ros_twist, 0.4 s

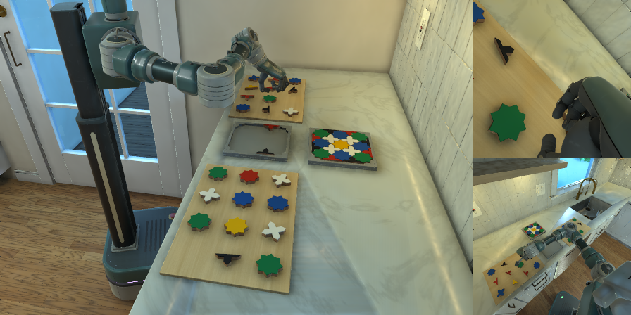R 562 -85 59, -1 -1 -100, 99 -10 -1, 12, tips 18 28 106, 17 66 108, 7 44 74, -10 41 66, -21 39 60. Base. Camera 246 -1253 610, 12 81 -57, 99 -16 -1

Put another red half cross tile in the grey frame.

twist: {linear: {x: 0.056, y: 0.201, z: -0.015}, angular: {x: 0.00, y: 0.01, z: 0.28}}
gripper: {position: 0.011}
thumb: {thumb_x: 0.000, thumb_y: 0.000, thumb_z: 0.000}
index: {index_x: 0.000, index_y: 0.000, index_z: 0.000}
middle: {middle_x: 0.000, middle_y: 0.000, middle_z: 0.000}
ring: {ring_x: 0.000, ring_y: 0.000, ring_z: 0.000}
little: {little_x: 0.000, little_y: 0.000, little_z: 0.000}
cmd_vel: {linear: {x: 0.000, y: 0.000}, angular: {z: 0.000}}
